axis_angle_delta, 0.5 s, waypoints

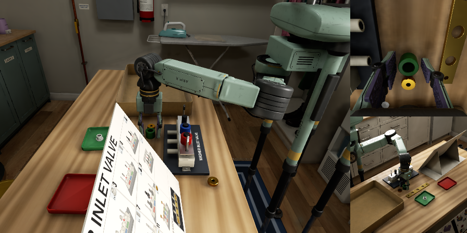R 694 167 906, 0 0 -100, 100 0 0, 46. Base. Camera 638 844 1383, -4 -85 -52, -100 2 4

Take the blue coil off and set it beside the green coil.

position: -0.6 0.3 4.0; rotation: -0.96 0.06 0.28 0.1; gripper: 4.6
